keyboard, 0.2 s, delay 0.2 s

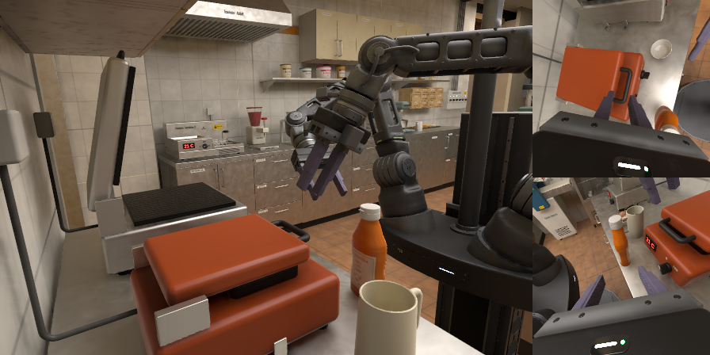R 156 225 770, 25 64 -72, -95 0 -33, 72. L 84 156 585, -46 89 1, 79 40 47, 32. Camera 411, -1 23 97, 100 4 0

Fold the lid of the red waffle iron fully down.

esc
